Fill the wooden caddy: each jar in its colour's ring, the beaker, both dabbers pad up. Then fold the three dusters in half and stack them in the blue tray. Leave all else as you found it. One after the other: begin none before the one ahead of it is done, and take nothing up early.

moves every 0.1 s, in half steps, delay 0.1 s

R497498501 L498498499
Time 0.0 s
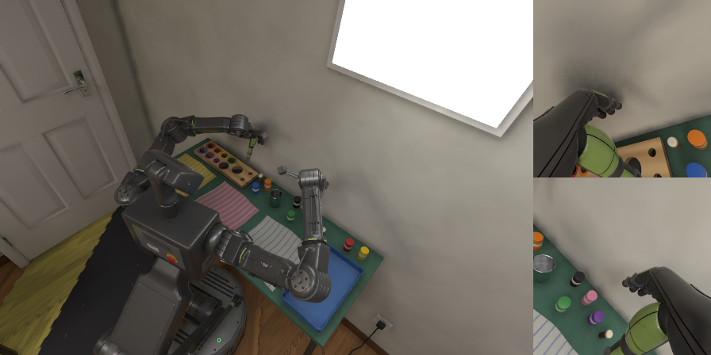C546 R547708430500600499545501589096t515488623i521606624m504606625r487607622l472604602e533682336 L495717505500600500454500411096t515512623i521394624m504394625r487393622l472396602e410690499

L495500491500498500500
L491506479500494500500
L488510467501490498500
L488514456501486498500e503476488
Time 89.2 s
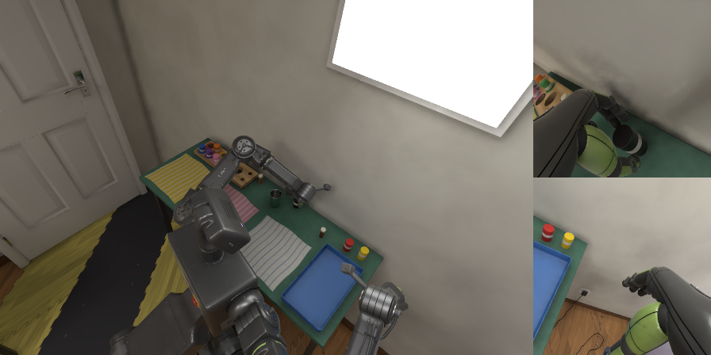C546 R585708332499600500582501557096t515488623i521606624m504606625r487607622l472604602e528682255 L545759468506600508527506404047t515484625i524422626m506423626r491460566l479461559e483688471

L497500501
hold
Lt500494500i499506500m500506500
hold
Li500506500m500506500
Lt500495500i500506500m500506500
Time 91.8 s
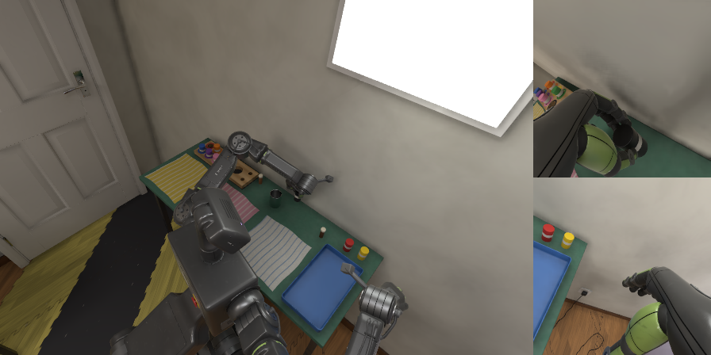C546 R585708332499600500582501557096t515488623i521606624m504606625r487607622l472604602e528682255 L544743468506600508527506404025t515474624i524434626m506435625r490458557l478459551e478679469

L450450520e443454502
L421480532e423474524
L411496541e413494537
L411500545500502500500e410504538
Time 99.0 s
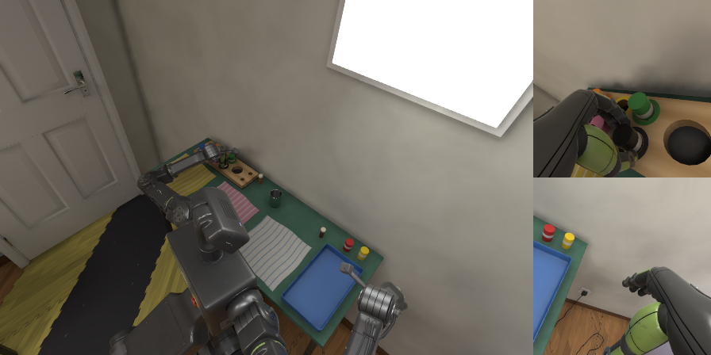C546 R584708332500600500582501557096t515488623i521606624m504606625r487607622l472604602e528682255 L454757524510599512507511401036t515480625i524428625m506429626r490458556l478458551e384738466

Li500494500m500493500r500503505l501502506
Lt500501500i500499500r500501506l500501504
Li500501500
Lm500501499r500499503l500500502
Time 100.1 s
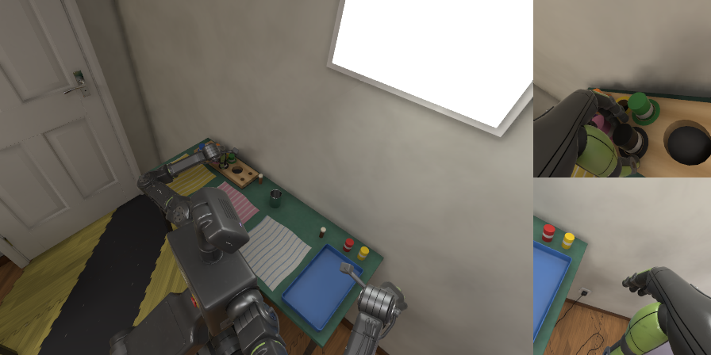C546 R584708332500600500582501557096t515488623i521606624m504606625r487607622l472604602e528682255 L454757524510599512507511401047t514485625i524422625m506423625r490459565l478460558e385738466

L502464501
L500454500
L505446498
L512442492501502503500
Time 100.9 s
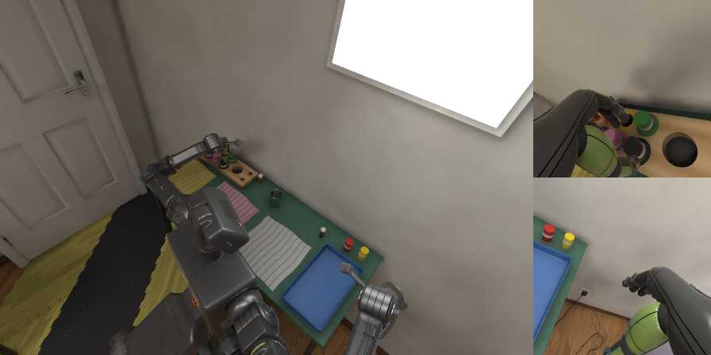C546 R584708332500600500582501557096t515488623i521606624m504606625r487607622l472604602e528682255 L462741518509599512499512401047t514485625i524422625m506423625r490459566l479461559e391727474

L582498439499520502500
L583498437499520502500
L581500437498522504500
L580500438497522503500
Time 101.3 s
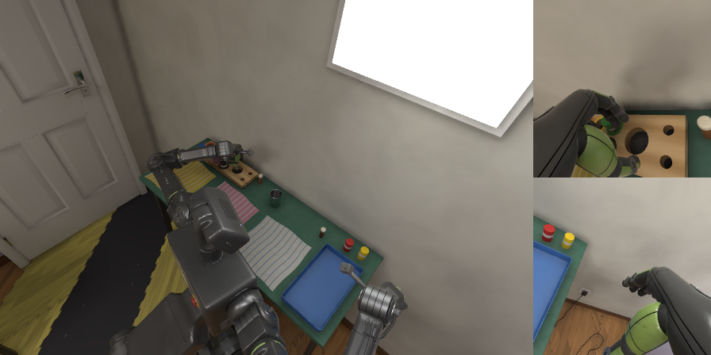C546 R584708332500600500582501557096t515488623i521606624m504606625r487607622l472604602e528682255 L480740504508599510484511402047t514485625i524422625m506423625r490459566l479461559e399715480

L582498439497520501500e557432524
L583498437499522502500e565430521
L580498438499522502500e572432515
L580500438499520502500e578436511
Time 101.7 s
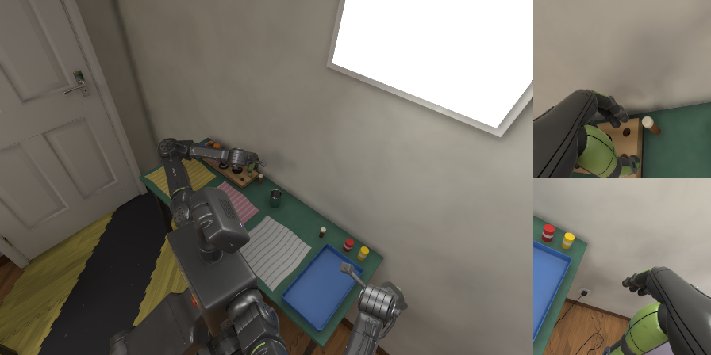C546 R584708332500600500582501557096t515488623i521606624m504606625r487607622l472604602e528682255 L497741490507599508468510406047t514485625i524422625m506423625r490459566l479461559e414700485

L580498438499520502500e582442506
L581498437497522501500e584450501
L581498437497522501500e587456495
L580498438499522502500e588462492
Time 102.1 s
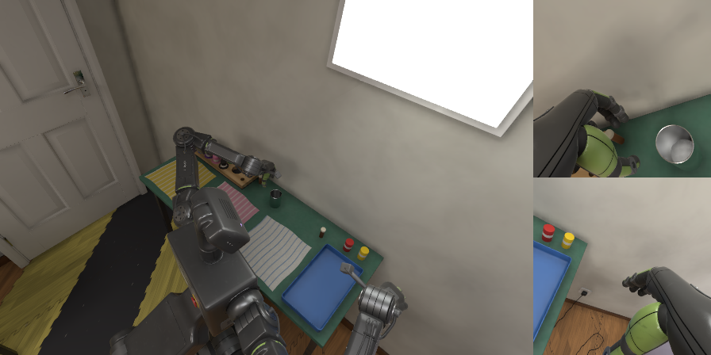C546 R584708332500600500582501557096t515488623i521606624m504606625r487607622l472604602e528682255 L515741476507600506453508412047t514485625i524422625m506423625r490459566l479461559e433688485

L578500438499522502500e589466485
L580498438499520502500
L578498439499520502500
L578498439499522502500
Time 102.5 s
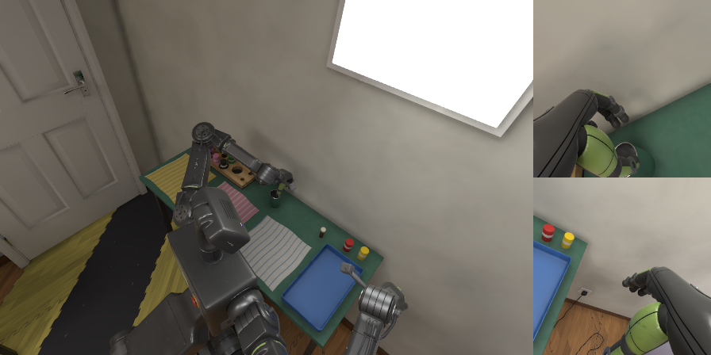C546 R585708332499600500582501557096t515488623i521606624m504606625r487607622l472604602e528682255 L533741463505600505440507420047t514485625i524422625m506423625r490459566l479461559e453682481

L578500439499522502500
L580500438497520501500
L578498438497520501500e575492462
L578498439499522502500e572494459
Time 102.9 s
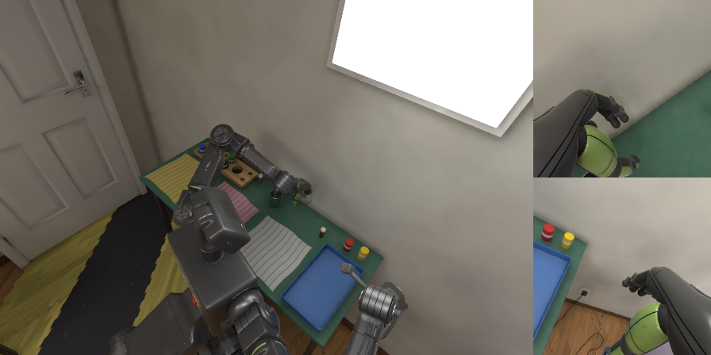C546 R585708332499600500582501557096t515488623i521606624m504606625r487607622l472604602e528682255 L550741449504600503428505431047t514485625i524422625m506423625r490459566l479461559e471680474

L578498439500522500500e571502460
L578498439500520500500e570508458
L578498439499520502500e567512454
L578498439497522501500e565514449
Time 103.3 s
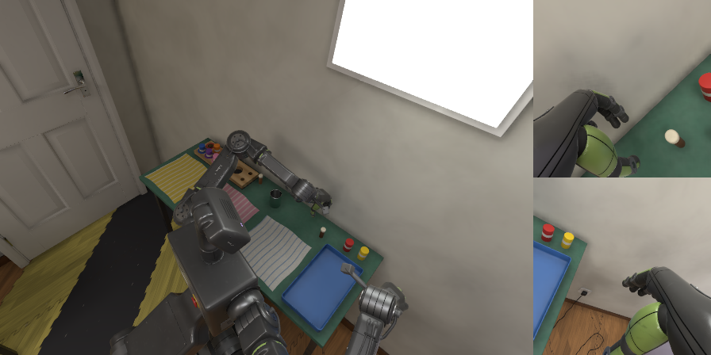C546 R585708332499600500582501557096t515488623i521606624m504606625r487607622l472604602e528682255 L568741435502600502418503443047t514485625i524422625m506423625r490459566l479461559e486681464

L574498442497520501500
L568498446500518500500
L562498450500518500500
L555498456500516500500
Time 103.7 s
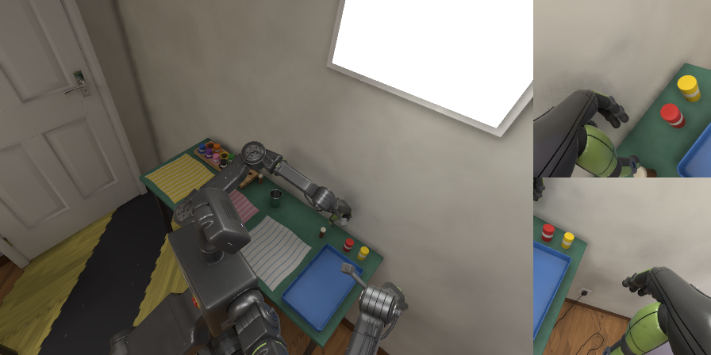C546 R585708332499600500582501557096t515488623i521606624m504606625r487607622l472604602e528682256 L584741422500600501410501456047t514485625i524422625m506423625r490459566l479461559e499685453

L545506465500512500500
L536516472498510499500
L522526483e523536488
L509528495501502498500e516542503
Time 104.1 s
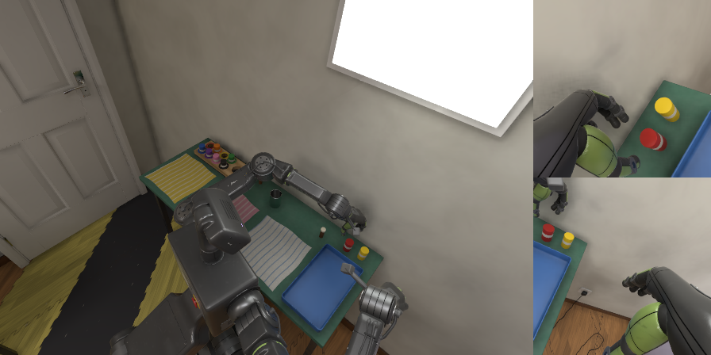C546 R585708332499600500582501557096t515488623i521606624m504606625r487607622l472604602e528682256 L594743414499600501407500464047t514485625i524422625m506423625r490459566l479461559e505691447

L500524500e510538508
L497516501e506528507
L497510501
hold
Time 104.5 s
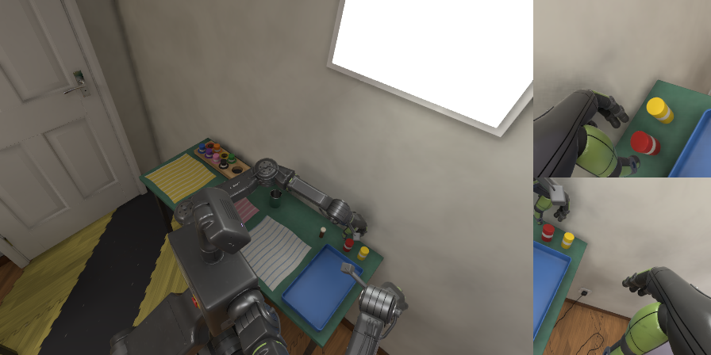C546 R585708332499600500582501557096t515488623i521606624m504606625r487607622l472604602e528682255 L594749414500600501406500465047t514485625i524422625m506423625r490459566l479461559e507697448

hold
hold
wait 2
L495496502
L493496501
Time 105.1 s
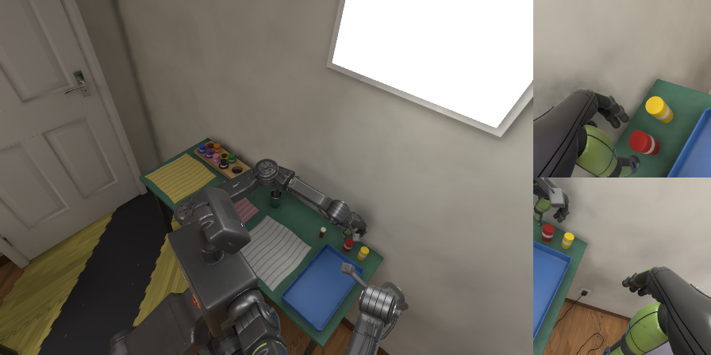C546 R585708332499600500582501557096t515488623i521606624m504606625r487607622l472604602e528682255 L594749414500600501406500465047t514485625i524422625m506423625r490459566l479461559e507697449

hold
hold
hold
L501508498
L503518497e508522497
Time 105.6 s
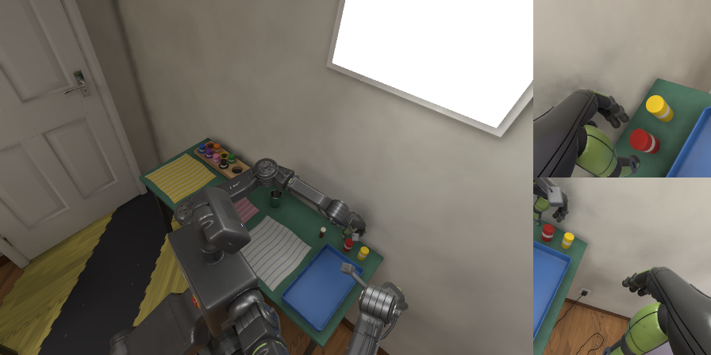C546 R585708332499600500582501557096t515488623i521606624m504606625r487607622l472604602e528682255 L594749414500600501406501465047t514485625i524422625m506423625r490459566l479461559e507697449

L503528499e507538503
L500532500e507542505
L497530501e505536504
L497524501e504526502
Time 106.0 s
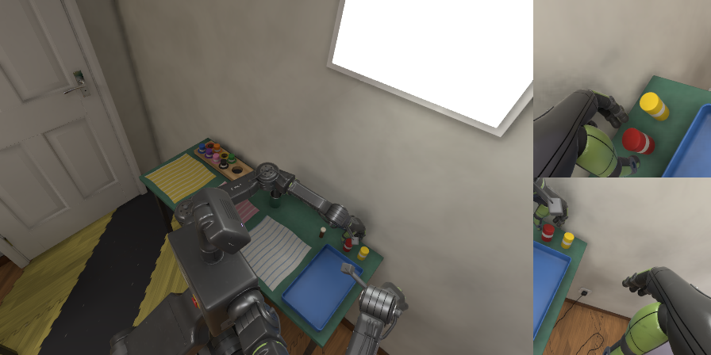C546 R585708332499600500582501557096t515488623i521606624m504606625r487607622l472604602e528682255 L594755413500600501406500465047t514485625i524422625m506423625r490459566l479461559e508705450

L498516499e502520501
L498510499e503508497
L497506501e500504500
hold
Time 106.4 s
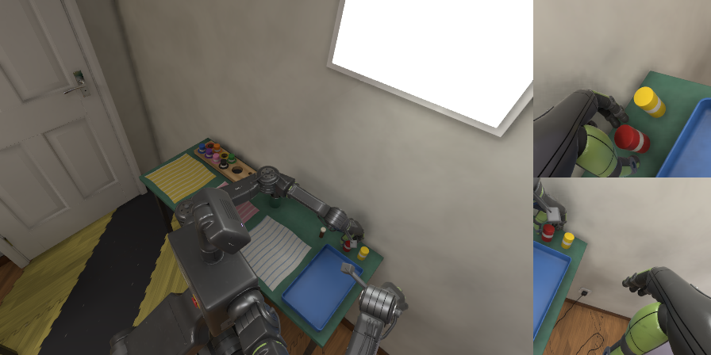C546 R585708332499600500582501557096t515488623i521606624m504606625r487607622l472604602e528682255 L594759413500600501406500465047t514485625i524422625m506423625r490459566l479461559e508708450

hold
hold
Lt501494500i500505500m500504500
hold
Li500505500m500504500
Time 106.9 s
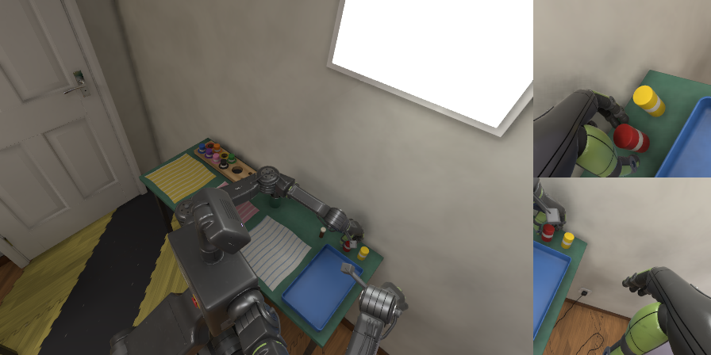C546 R585708332499600500582501557096t515488623i521606624m504606625r487607622l472604602e528682255 L594759413500600501406500465039t515481625i524426626m506426625r490459566l479461559e508708450

Lt500495500i500505500m500504501
Lt500495500i500505500m500504501
Lt500495500i500505500m500505500
Lt500495500i500506500m500506500
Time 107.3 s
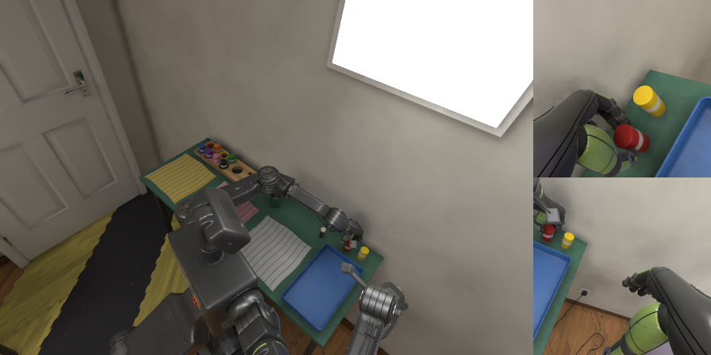C546 R585708332499600500582501557096t515488623i521606624m504606625r487607622l472604602e528682255 L594759413500600501406500465030t515476625i524431626m506430626r490459566l479461559e508708450

Lt500500499i500501500m500506500
Lm500506499
Lt500493499i499504499m500502499
Lt501486497i499507498m500502498r500500498l500500498
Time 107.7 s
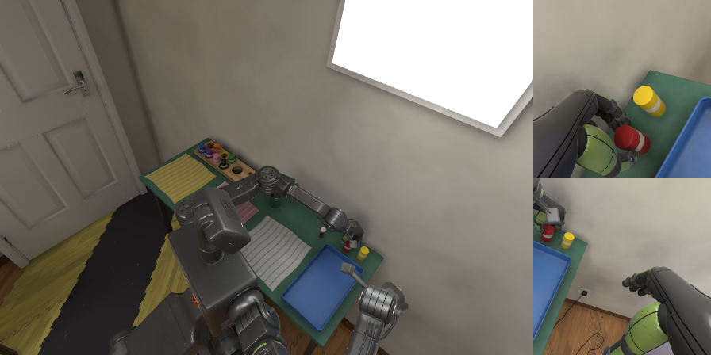C546 R585708332499600500582501557096t515488623i521606624m504606625r487607622l472604602e528682255 L594759413500600501406500465028t515477624i524432626m506435626r490459566l479461559e508708450

Lt500487498r500500497
Lt501488497m500504498l501500497
Lt501488497i499507498r500500497
Lt502487497r500500497l501499498
Li499508498l500500498
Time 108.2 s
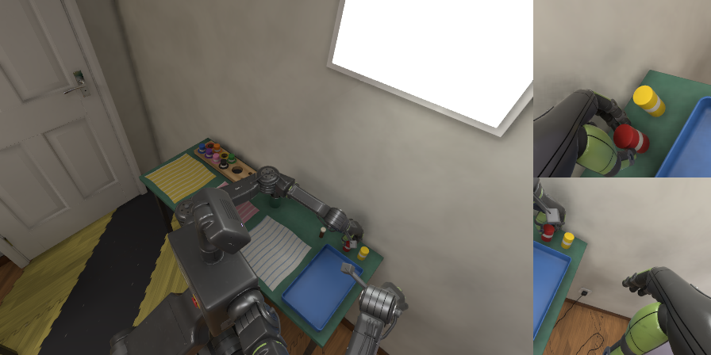C546 R585708332499600500582501557096t515488623i521606624m504606625r487607622l472604602e528682255 L594759413500600501406500465026t515474624i524432625m506434625r491460562l479461556e508708450

Lm500505498r499500497l500500498
L498492499l500500498
L498480499t502486497r500499497l500499498
L497466501l500499498
